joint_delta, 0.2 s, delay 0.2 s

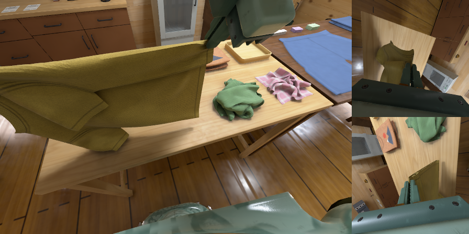R joints 142 43 -84 130 132 -110 28, 450 -133 292, 56 8 -82, -82 -10 -57, 4. L joints 145 65 -79 140 146 -127 37, 405 257 295, 58 7 -81, 81 10 58, 4. Torso joints 192. Base. Head -11 56. Camera 204 -14 412, 55 -11 -83, -19 -98 0

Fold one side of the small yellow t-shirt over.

R414487480472404523467498 L387505494483372546440497
